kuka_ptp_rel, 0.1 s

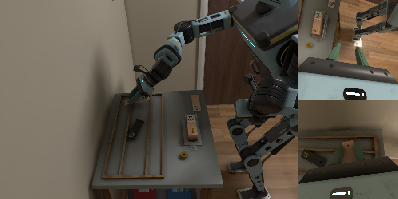R joints 109 7 -92 74 -148 62 75, 703 26 51, 76 11 -64, 14 -99 -1, 35. L joints 123 102 -78 129 -52 89 -67, 298 360 183, -7 -53 -85, -99 12 0, 46. Torso joints 360. Base. Camera 607 932 754, 1 -78 -62, -99 6 -9

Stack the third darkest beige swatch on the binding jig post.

R: PTP_REL {A1 0.73, A2 0.40, A3 -0.34, A4 2.43, A5 1.66, A6 -1.18, A7 -1.97}
R: GRIP(25.3)
L: PTP_REL {A1 0.05, A2 0.02, A3 0.06, A4 0.01, A5 0.05, A6 0.06, A7 0.03}
